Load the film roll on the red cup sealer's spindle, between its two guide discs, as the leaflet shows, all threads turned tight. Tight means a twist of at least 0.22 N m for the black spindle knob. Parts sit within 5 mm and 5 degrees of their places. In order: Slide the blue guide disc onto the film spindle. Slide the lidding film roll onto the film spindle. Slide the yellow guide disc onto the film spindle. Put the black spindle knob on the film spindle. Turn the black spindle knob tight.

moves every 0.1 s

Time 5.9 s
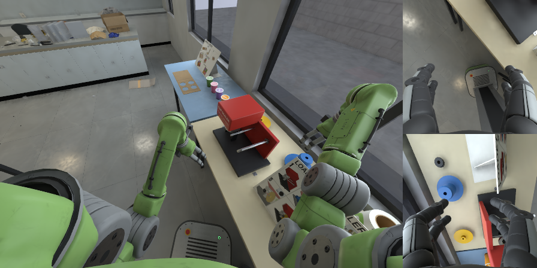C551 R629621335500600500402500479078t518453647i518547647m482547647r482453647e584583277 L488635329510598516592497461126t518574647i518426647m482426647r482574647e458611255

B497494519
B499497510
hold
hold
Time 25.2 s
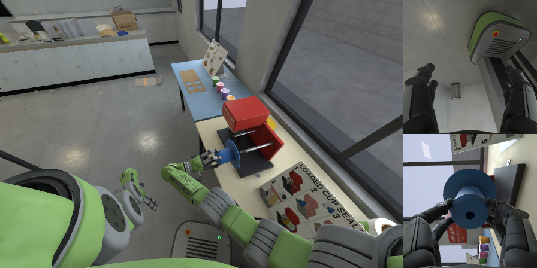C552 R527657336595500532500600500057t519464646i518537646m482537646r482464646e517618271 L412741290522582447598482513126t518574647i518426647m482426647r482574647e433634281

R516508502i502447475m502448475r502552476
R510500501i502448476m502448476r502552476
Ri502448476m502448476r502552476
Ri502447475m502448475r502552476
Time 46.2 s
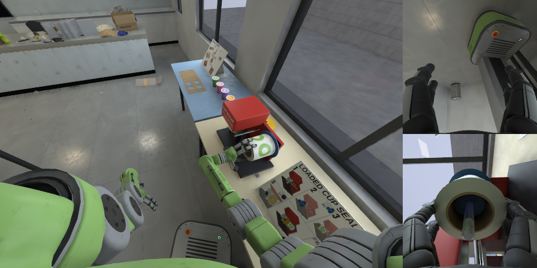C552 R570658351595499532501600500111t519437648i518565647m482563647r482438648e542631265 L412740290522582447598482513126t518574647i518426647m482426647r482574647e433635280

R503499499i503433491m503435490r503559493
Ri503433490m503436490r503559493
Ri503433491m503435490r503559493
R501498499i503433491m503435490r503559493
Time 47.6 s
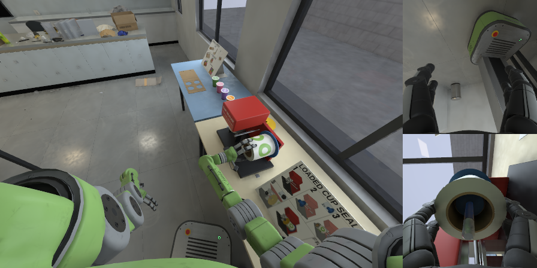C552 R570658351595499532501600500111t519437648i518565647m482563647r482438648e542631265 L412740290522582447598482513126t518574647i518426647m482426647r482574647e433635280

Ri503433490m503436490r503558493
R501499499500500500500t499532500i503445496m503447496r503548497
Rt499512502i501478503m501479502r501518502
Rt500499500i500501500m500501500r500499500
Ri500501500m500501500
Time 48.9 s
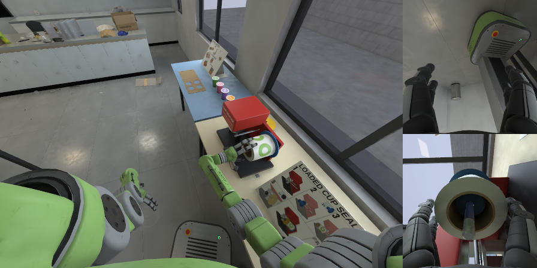C551 R570658351595499532501600500126t519426647i518574647m482573646r482426647e542631265 L412740290522582447598482513126t518574647i518426647m482426647r482574647e433635280

R489500495t499500499r500500499
R481499492
R473497490
R463486487497497502500
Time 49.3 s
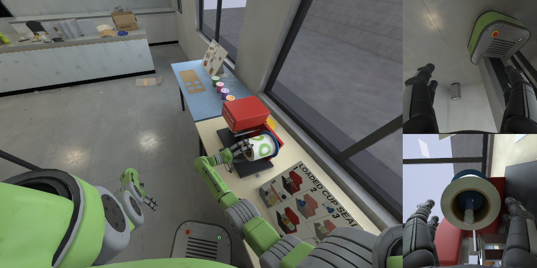C551 R563658348595499532501600500126t518426646i518574647m482574647r482426647e539631265 L412740290522582447598482513126t518574647i518426647m482426647r482574647e433635280

R458473486494494504500t500503500i500498500m500498500r500502500
R468456487490492505500t500509500i500492500m500492500r500508500
R484443490488491506500t500512500i500489500m500488500r500512500
R509439495487490507500t500511500i500489500m500489500r500512500
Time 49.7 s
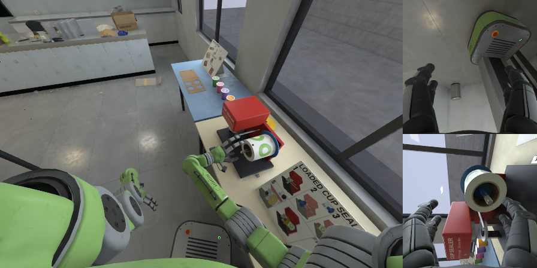C551 R549642344590511542495599486115t518435647i518566647m482566647r482435647e540628257 L412740290522582447598482513126t518574647i518426647m482426647r482574647e433635280

R530442499487490507500t500508500i500490500m500489500r500511500
R544449501487490506500t500505500i500490500m500489500r500511500
R547454500488490505500t500504500i500489500m500489500r500512500
R540459498492492504500t500505500i500490500m500489500r500512500
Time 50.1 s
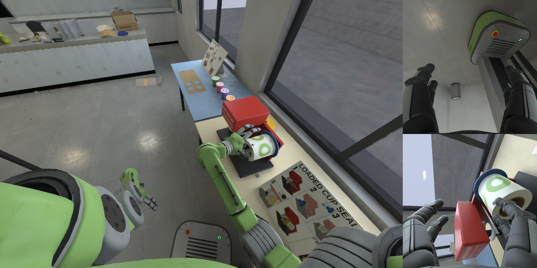C551 R564621345581528551489593466093t518444647i518553647m482552647r482449647e549624248 L412740290522582447598482513126t518574647i518426647m482426647r482574647e432635281

R530464497495495503500t500507500i500489500m500489500r500512500
R518473498t500508500i500489500m500489500r500512500
R509483498499500500500t500509500i500489500m500489500r500512500
R504491498t500509500i500488500m500488500r500511500
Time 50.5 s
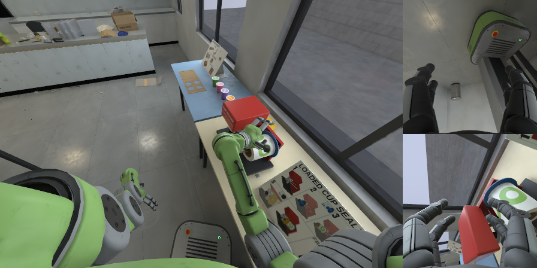C551 R572609345577533554488591461070t518454647i518540647m482539647r482463647e551622247 L412740290522582447598482513126t518574647i518426647m482426647r482574647e433635281

Rt500509500i500489500m500494500r500505500
Rt500509500i500495500m500494500r500504500
Rt500512500i500496500
Rt500508499i500487497m500486497r500514497
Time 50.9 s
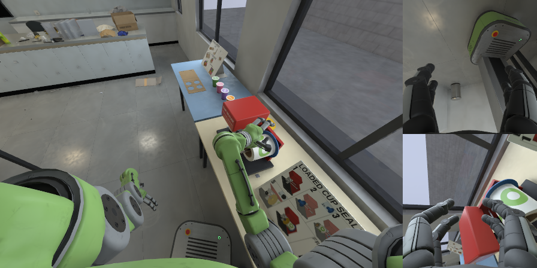C551 R572609344578533553488591461049t518466647i518531647m482531647r482470647e551621247 L412740290522582447598482513126t518574647i518426647m482426647r482574647e433635281

Rt500501500i500498500m500498500r500501500
Rt500501500i500499500m500499500r500499500
R503500498t500502500i500505501m500505501r500495501
hold
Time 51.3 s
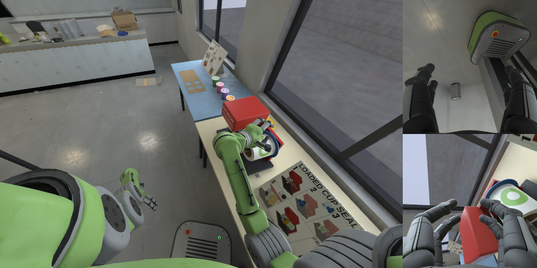C551 R573609344578533553488591461041t518470646i518527647m482527647r482473646e551621247 L412740290522582447598482513126t518574647i518426647m482426647r482574647e433635281

Rt500501500
Rr500499500
hold
R501498499e501497499 L501498499
R501493499e501491499 L501493499e500494500
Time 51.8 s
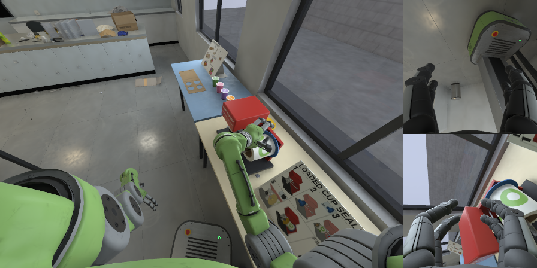C551 R573609344578533553488591461042t518471646i518529647m482529647r482471646e551621246 L412740290522582447598482513126t518574647i518426647m482426647r482574647e433635281

R501485499e500483499 L500484500e500486500
R501478498e500478500 L500476499e502481498
R501473498e500476501 L501472499e503478496
R501472498e499476502 L502472498e503477497
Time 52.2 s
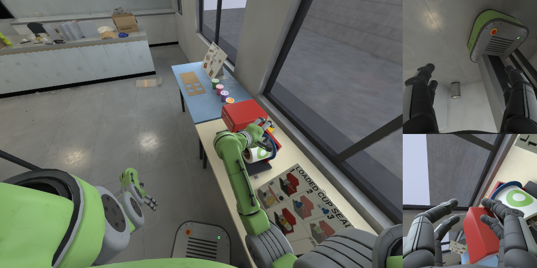C551 R573608344578533553488591461042t518471646i518529647m482529647r482471647e551621246 L412739290522582447598482513126t518574647i518426647m482426647r482574647e434635279

R501475499e500476501 L501475499e500476501
R501482499e501478499 L501482499e496475506
R501491499e501487498 L500490500e495483507
hold
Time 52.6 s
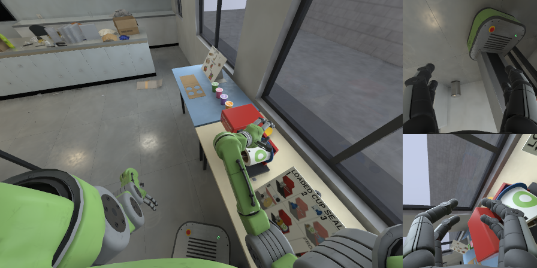C551 R573609344578533553488591461042t518471646i518529647m482529647r482471647e551621246 L412740290522582447598482513126t518574647i518426647m482426647r482574647e433634281

hold
hold
hold
hold
B503501500
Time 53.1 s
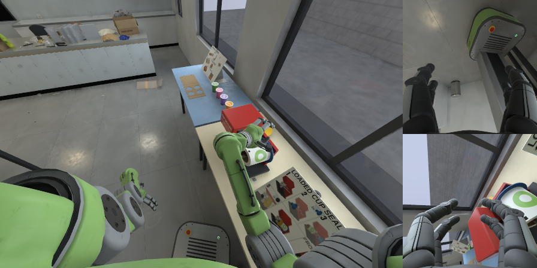C551 R573609344578533553488591461042t518471646i518529647m482529647r482471647e551621246 L412740290522582447598482513126t518574647i518426647m482426647r482574647e433634281

B509502500
B517503500
B525505499
B533507499
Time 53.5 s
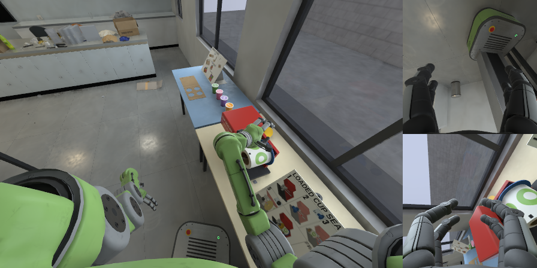C551 R573608345578533554488591461042t518471646i518529647m482529647r482471647e551621248 L412740291522582447598482513126t518574647i518426647m482426647r482574647e433634283

B540508499
R500501503 B546509500
B550510500
B554511499
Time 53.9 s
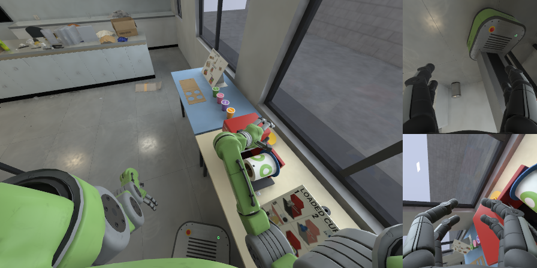C551 R573609344578533553488591461042t518471646i518529647m482529647r482471647e551621246 L412740290522582447598482513126t518574647i518426647m482426647r482574647e433634281

B557512499
B559512499
B560512499
B559512499
